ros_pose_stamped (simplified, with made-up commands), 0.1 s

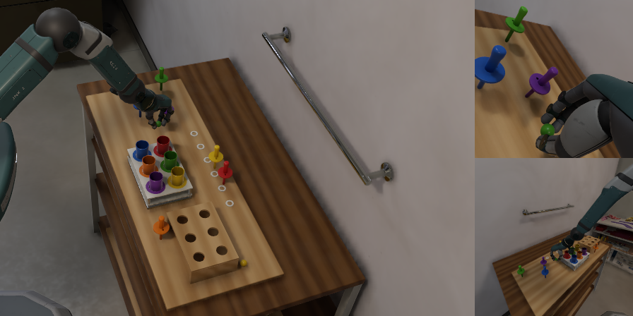R 504 423 887, 1 0 -100, 74 67 1, 14, tips 15 32 124, 24 62 126, 6 61 125. Base. Camera 488 -1052 2302, 13 68 -72, 99 -7 10
pose: {position: {x: 0.5041, y: 0.4232, z: 0.8872}, orientation: {x: 0.405, y: 0.914, z: 0.003, w: 0.001}}
gripper: {position: 0.0137}
thumb: {thumb_x: 0.0153, thumb_y: 0.0324, thumb_z: 0.1244}
index: {index_x: 0.0242, index_y: 0.0615, index_z: 0.1258}
middle: {middle_x: 0.0060, middle_y: 0.0608, middle_z: 0.1255}
base: {forward: 0.0000, left: 0.0000, turn_left: 0.000}

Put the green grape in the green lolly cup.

pose: {position: {x: 0.5108, y: 0.3906, z: 0.9240}, orientation: {x: 0.429, y: 0.903, z: 0.000, w: -0.002}}
gripper: {position: 0.0101}
thumb: {thumb_x: 0.0153, thumb_y: 0.0350, thumb_z: 0.1238}
index: {index_x: 0.0241, index_y: 0.0608, index_z: 0.1256}
middle: {middle_x: 0.0059, middle_y: 0.0591, middle_z: 0.1249}
